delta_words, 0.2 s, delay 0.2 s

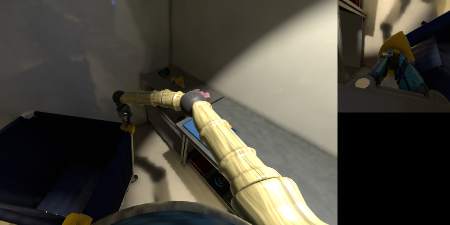R -304 716 681, 0 100 0, -83 0 -56, 15. Base. Head -5 42. Camera 766, 0 67 74, 100 0 0

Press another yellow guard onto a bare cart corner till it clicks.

R down 26 tipaway 0 close 15 E500500
